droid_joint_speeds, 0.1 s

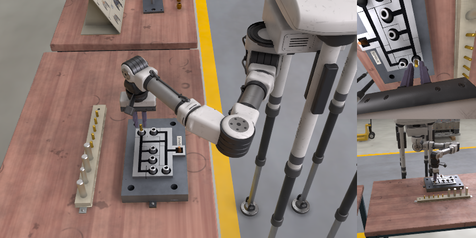R joints -71 91 82 120 -94 -96 43, 650 78 948, 0 0 -100, 100 -5 0, 16. Torso joints 641. Base. Camera 582 1038 1895, -4 -71 -70, -100 7 -1

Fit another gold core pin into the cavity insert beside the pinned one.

[0.62, 0.11, -0.02, -0.55, -0.04, -0.02, -0.08, 0.86, 0.000, 0.000, 0.000, 0.00]
